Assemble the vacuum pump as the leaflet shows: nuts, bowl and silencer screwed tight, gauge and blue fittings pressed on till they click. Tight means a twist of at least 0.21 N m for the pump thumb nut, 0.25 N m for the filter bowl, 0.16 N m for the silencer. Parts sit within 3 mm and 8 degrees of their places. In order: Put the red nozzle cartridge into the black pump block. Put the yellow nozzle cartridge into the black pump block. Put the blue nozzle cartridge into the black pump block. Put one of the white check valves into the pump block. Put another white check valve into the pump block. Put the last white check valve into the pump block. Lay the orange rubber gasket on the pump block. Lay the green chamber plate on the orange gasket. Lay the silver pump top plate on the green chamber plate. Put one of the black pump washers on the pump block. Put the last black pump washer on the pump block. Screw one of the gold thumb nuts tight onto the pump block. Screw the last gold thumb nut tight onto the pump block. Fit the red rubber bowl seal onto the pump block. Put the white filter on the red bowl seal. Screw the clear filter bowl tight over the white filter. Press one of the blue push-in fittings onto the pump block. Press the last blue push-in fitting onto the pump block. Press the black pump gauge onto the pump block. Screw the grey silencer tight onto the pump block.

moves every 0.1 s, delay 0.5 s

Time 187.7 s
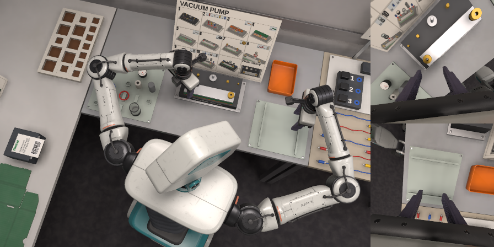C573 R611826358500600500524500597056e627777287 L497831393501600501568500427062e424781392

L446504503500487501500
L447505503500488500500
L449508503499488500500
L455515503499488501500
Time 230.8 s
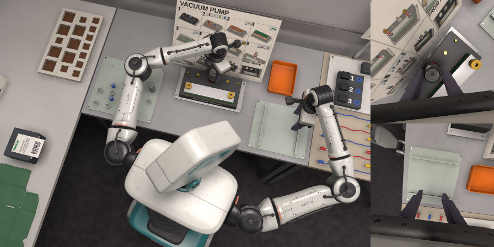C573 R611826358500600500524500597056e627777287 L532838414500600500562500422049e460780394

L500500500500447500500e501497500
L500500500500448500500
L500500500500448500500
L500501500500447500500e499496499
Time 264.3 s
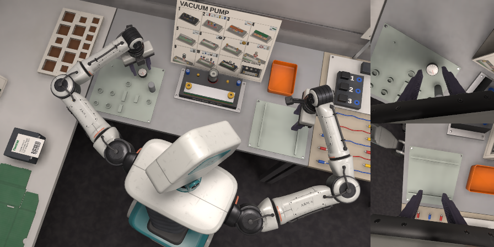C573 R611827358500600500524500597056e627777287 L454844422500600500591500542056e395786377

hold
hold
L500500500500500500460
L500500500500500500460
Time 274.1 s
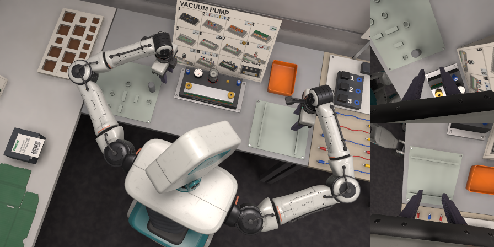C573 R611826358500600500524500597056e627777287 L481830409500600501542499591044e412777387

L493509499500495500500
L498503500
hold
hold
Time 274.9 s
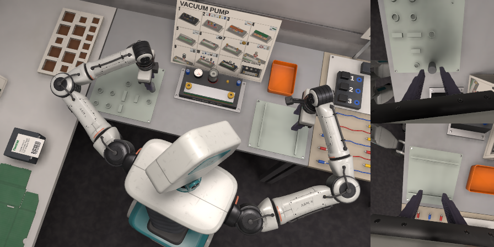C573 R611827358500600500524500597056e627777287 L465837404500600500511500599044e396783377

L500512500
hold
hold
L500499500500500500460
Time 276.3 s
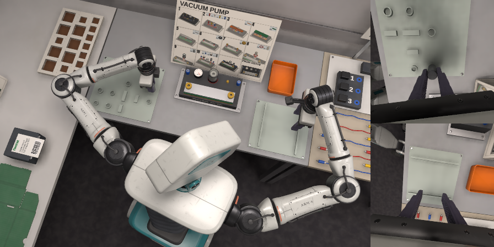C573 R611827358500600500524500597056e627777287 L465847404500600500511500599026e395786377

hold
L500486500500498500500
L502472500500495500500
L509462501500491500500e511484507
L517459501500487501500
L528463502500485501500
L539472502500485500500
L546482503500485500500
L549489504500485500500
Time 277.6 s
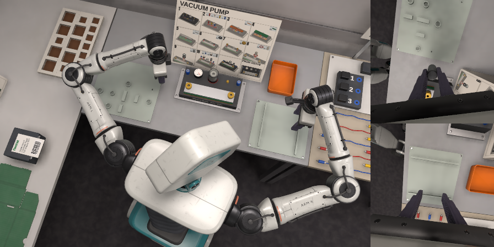C573 R611826358500600500524500597056e627777287 L480824405499600500483500599026e408776384

L550496504501485499500e548492502
L550495504501485499500e549493499
L551495504501485499500e549493495
L551497504501485499500
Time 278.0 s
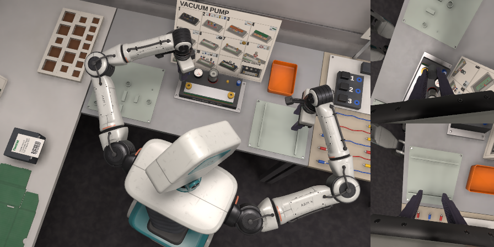C573 R611826358500600500524500597056e627777287 L502821407499600499462501592026e428771391

L550500504501485499500
L547506504501486499500
L533519503501490499500
L517531502501494500500
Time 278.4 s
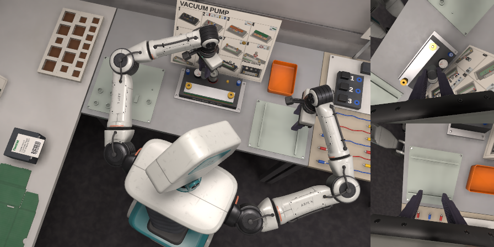C573 R611826358500600500524500597056e627777287 L524819408499600499441500581026e450767392

L506532502500497499500
L502524501500499499500
L500513501
hold
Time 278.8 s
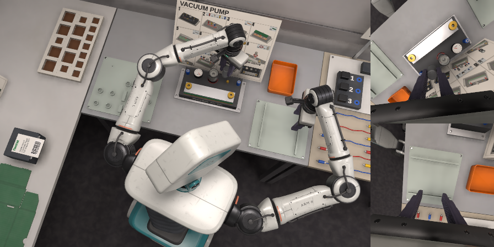C573 R611827358500600500524500597056e627777287 L545821409500600499425500566026e473767387

hold
hold
hold
hold
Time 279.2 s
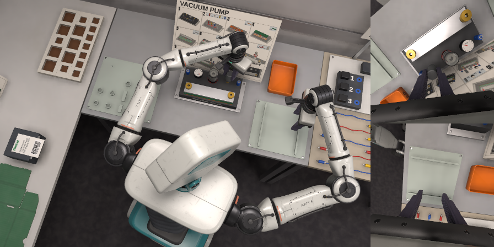C573 R611827358500600500524500597056e627777287 L548833410500600500422500563026e477773387

L500499500
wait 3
L500505499e499499500
L500511499
L499511500
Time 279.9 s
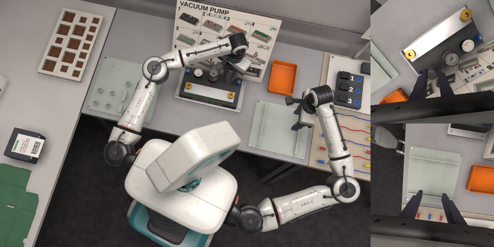C573 R611827358500600500524500597056e627777287 L548833410500600500422500563026e477773388

L499509501
L500505501
hold
hold
L500501500500522501500
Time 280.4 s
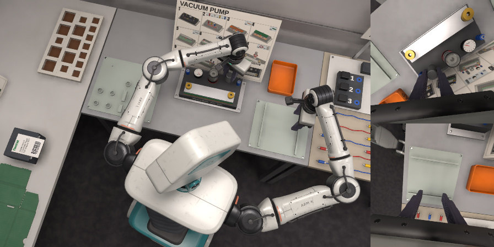C573 R611827358500600500524500597056e627777287 L548835410500600500423500563026e476774388

L499501500500544501500
L499501500500552500500e500501501
L499501500500552500500
L499501500500552501500
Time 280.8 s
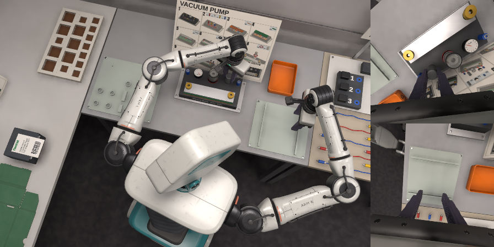C573 R611826358500600500524500597056e627777287 L548837410500600500422500563026e476775388

L500501500500552501500
L499501500500552500500e499499500
L499501500500553500500
L499501500500553501500
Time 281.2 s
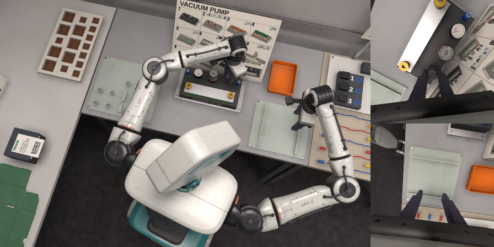C573 R611826358500600500524500597056e627777287 L548837410501600500465500594026e476776389

L499501500500552500500
L500501500500552500500e500501500
L500501500500552500500
L500501500500552500500
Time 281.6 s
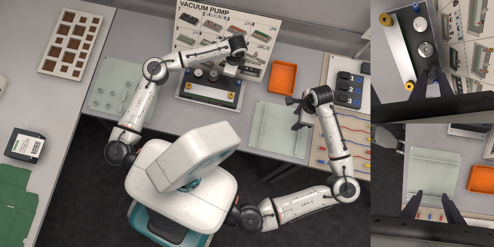C573 R611827358500600500524500597056e627777287 L548837410500600500542500591026e476777389

L500501501500552500500
L500501501500553500500e498501500
L500501500500553500500
L500501500500552500500
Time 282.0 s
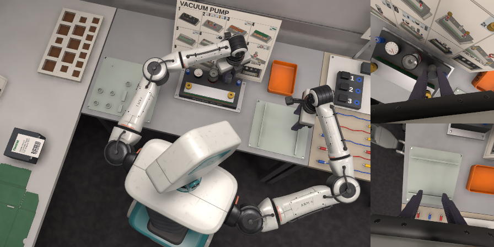C573 R611826358500600500524500597056e627777287 L548837410500600500594500533026e476777389

L500501500500548500510e498501500
L500501500500530499509
L500501500500511500500
hold
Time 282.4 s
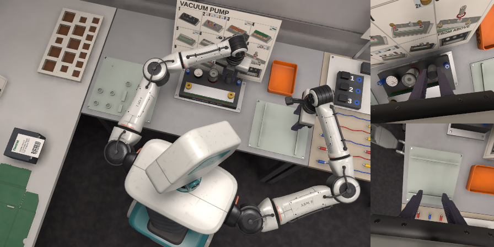C573 R611826358500600500524500597056e627777287 L548837410500600500589500455026e477778389

hold
hold
hold
L500500500
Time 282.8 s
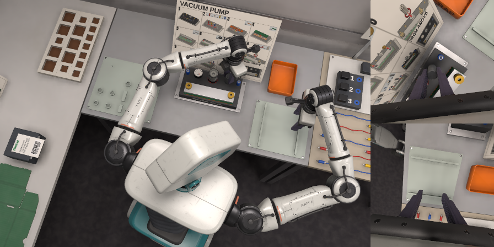C573 R611827358500600500524500597056e627777287 L548837410500600500544500410026e476779389

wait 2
L500500500500477500500
L500500500500453500500e500499500
L500500500500446500500
L500500500500445500500e499496499
L500500500500445500500
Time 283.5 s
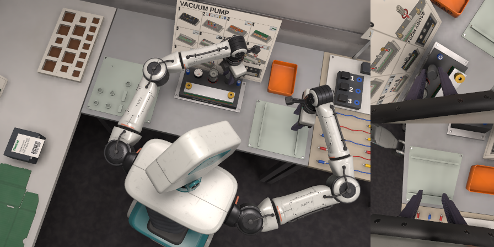C573 R611826358500600500524500597056e627777287 L548838410500600500542500409035e476779389

L500499501500445500500
L500500500500445500500
L500501500500446500500e500497500
L500500500500446500500
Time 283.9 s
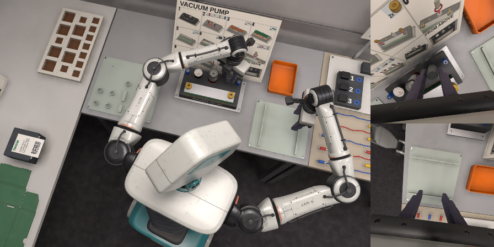C573 R611826358500600500524500597056e627777287 L548838410500600500584500445035e476779389

L500499500500445500500
L500500500500445500500e501498500
L500500500500445500500
L500500499500445500500
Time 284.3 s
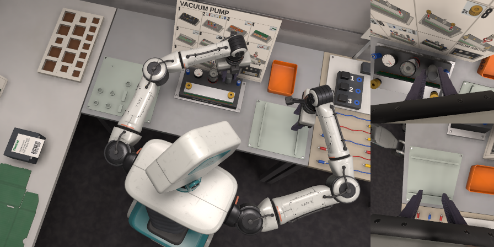C573 R611826358500600500524500597056e627777287 L548838410500600500597500526035e476778389

L500501499500446500500e500495499
L500500500499446500500
L501499500499445500500
L500500500500445500500
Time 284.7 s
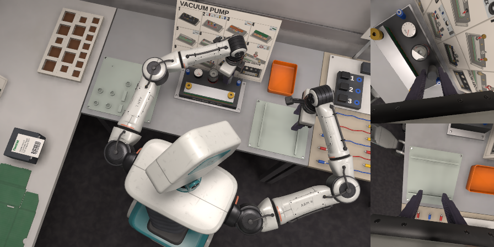C573 R611826358500600500524500597056e627777287 L548838410500600500546500589035e476777389

L500500500500445500500e500497500
L500500500500445500500
L500500500500446500500e501495499
L500501500500446500500
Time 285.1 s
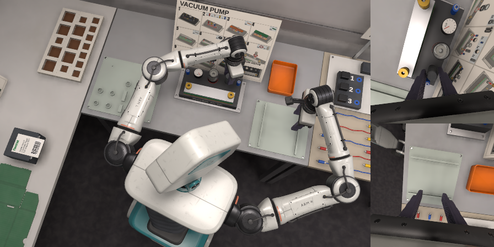C573 R611827358500600500524500597056e627777287 L548838410500600500465500594035e476776389

L500500500500445500500
L500500500499445500500e500495498
L500500500500445499500
L500499500500445500500
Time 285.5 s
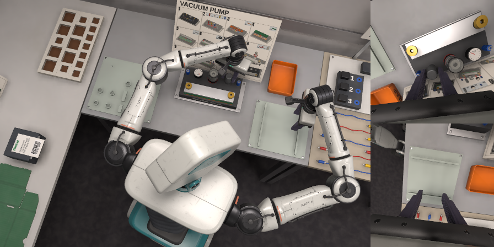C573 R611826358500600500524500597056e627777287 L548837410500600500407500537035e476775388

L500499500500446500500
L500500500500446500500
L500500500500449500500e499493498
L500500500500468500500
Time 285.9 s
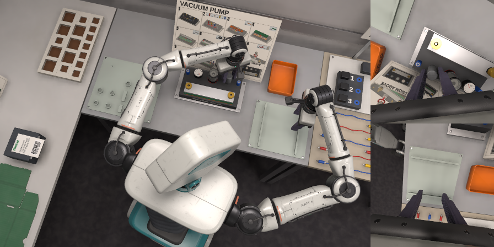C573 R611827358500600500524500597056e627777287 L548838410500600500410500456035e476773388

hold
L500501500500499500500
L500500501500500500465
hold
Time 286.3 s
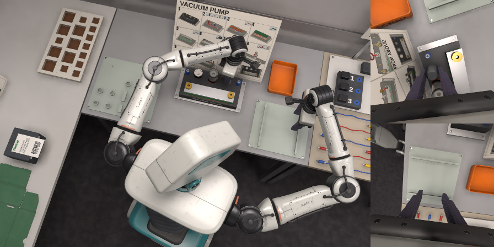C573 R611827358500600500524500597056e627777287 L548838410500600500472500404035e476772388

hold
hold
hold
hold
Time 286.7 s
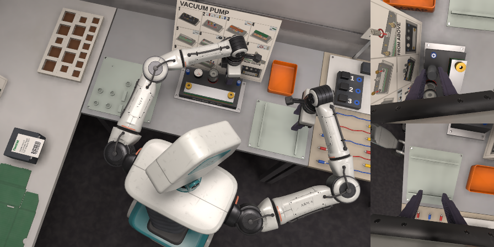C573 R611827358500600500524500597056e627777287 L548838410500600500500500400035e476770387

L500500500500523500500
L500500500500546500500
L500500500500554500500
L500500500500555500500e498503501
L500500500500555500500
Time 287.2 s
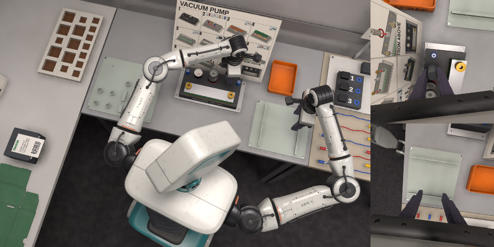C573 R611827358500600500524500597056e627777287 L548838410500600500501500400026e477771387

L500500500500554500500
L500500500500554500500e499501500
L500500500500555500500
L500500500500555500500
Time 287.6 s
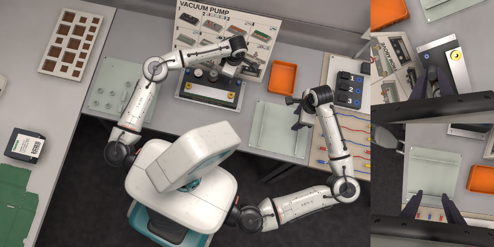C573 R611827358500600500524500597056e627777287 L548838410500600500439500420026e476773388

L500500500500555500500
L500500500500555500500e500501500
L500500500500554500500
L500500500500554500500
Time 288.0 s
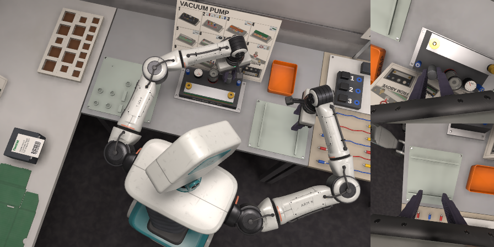C573 R611827358500600500524500597056e627777287 L548838410500600500402500481026e476774388

L500500500500555500500
L500500500500555500500e500500500
L500500500500555500500
L500500500500555500500
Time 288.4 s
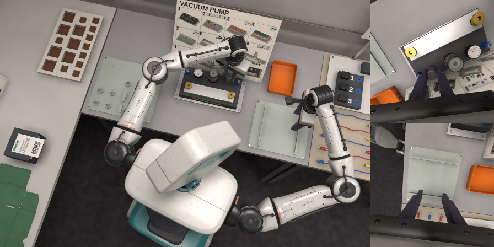C573 R611827358500600500524500597056e627777287 L548838410500600500420500560026e476775388

L500500500500554500500
L500500500500554500500e501500500
L500500500500555500500
L500500500500555500500
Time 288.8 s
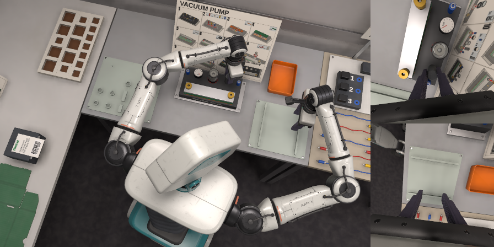C573 R611826358500600500524500597056e627777287 L548838410500600500490500600026e476776389

L500500500500554500500
L500500500500554500500e501501500
L500500500500555500500
L500500500500555500500e501500500
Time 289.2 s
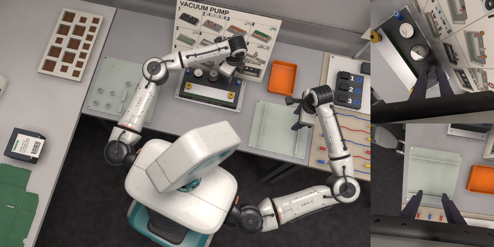C573 R611826358500600500524500597056e627777287 L548838410500600500567500574026e476777389

L500500500500555500500
L500500500500555500500
L500500500500551500510e500501500
L500500500500531500509
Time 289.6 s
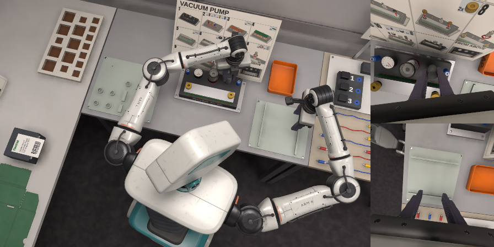C573 R611827358500600500524500597056e627777287 L548838410500600500600500500026e476779389

L500500500500511500500
hold
hold
hold
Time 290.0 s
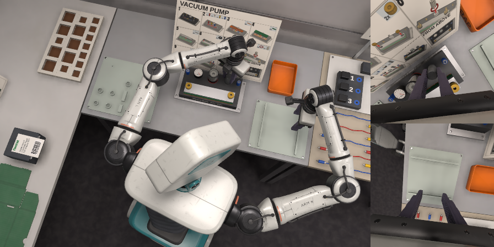C573 R611827358500600500524500597056e627777287 L548838410500600500567500426026e476779389

hold
hold
hold
L499500500500477500500
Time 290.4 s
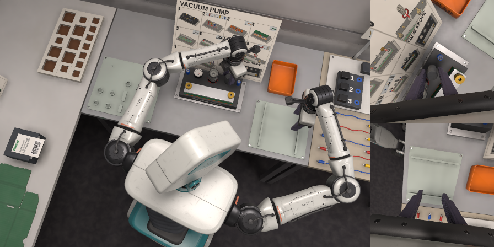C573 R611827358500600500524500597056e627777287 L548838410500600500544500410035e476779389

L499500500500453500500e499497500
L500500500500446500500
L501500500500446500500
L501500500500445500500e500497499
L500500500500445500500
L500499500500446500500
L500500500500446500500
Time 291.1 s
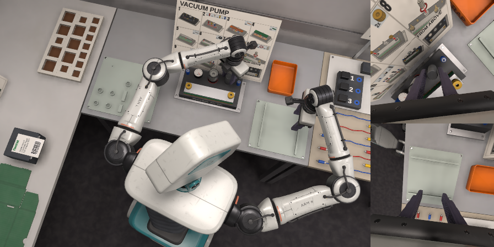C573 R611827358500600500524500597056e627777287 L548838410500600500572500430035e476779389

L500500500500445500500e500497500
L500500500500445500500
L500500500500445500500
L500501500500446500500e500496499
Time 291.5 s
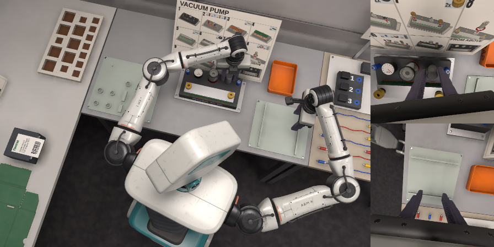C573 R611827358500600500524500597056e627777287 L548838410500600500600500506035e476778389

L500500500500446500500
L500499500500445500500
L500500499499445500500
L500500500499446500500e500496499
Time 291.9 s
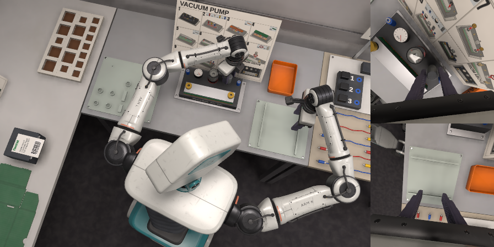C573 R611826358500600500524500597056e627777287 L548838410500600500562500578035e476777389

L500500500500446500500
L500500500500445500500
L500501500500445500500
L500500500500446500500e500496499
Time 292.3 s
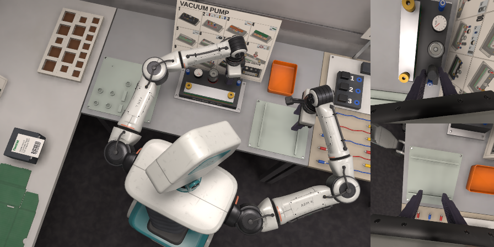C573 R611827358500600500524500597056e627777287 L548838410500600500484500599035e476776389

L500500500500446500500
L500499500500445500500
L500500500500445500500e500496499
L500500500500446499500
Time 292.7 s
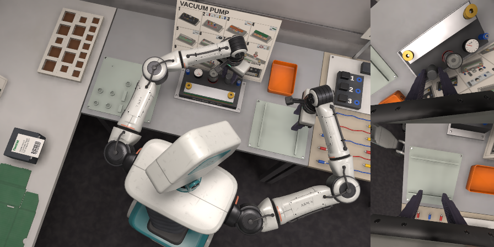C573 R611826358500600500524500597056e627777287 L548838410500600500416500555035e476775388

L500500500500446499500
L499500500500445500500e500495499
L500500500500445500500
L500500500500449500500
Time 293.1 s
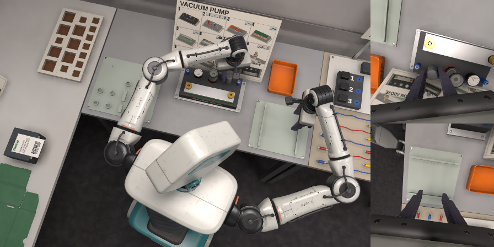C573 R611827358500600500524500597056e627777287 L548838410500600500403500475035e476774388

L500500500500469500500
L500500500500489500500
hold
L500500500500501500465
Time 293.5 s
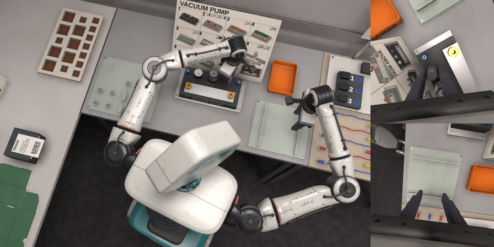C573 R611827358500600500524500597056e627777287 L548838410500600500453500411035e476773388

hold
hold
hold
hold
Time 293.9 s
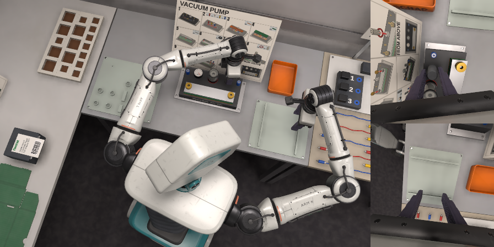C573 R611827358500600500524500597056e627777287 L548838410500600500501500400035e476772388

hold
L500500500500523500500e499497499
L500500500500546500500
L500500500500554500500
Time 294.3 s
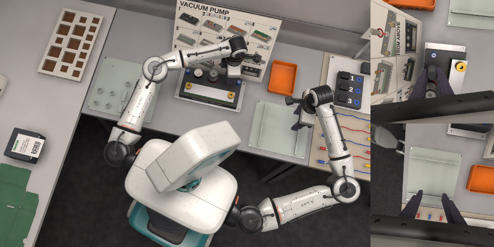C573 R611827358500600500524500597056e627777287 L548838410500600500500500400026e476772388

L500500500499554500500
L500500500499555500500e500502500
L500500500500555500500
L500500500500554500500
L500500500499554500500
